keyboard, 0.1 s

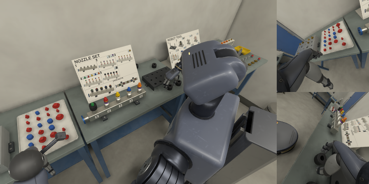R 245 733 816, 0 100 0, -89 0 -46, 57, tips 14 11 124, 24 82 125, 7 83 125, -10 40 66, -21 39 60. L -360 593 208, 0 100 0, 83 0 -56, 96, tips 15 12 123, 21 -106 124, 4 -106 125, -13 -107 122, -28 -104 102. Base. Camera 761, 1 70 71, 100 -1 0

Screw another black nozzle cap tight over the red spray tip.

R> x5 thumb 2 5 0 index 0 -4 0 middle 0 -4 0
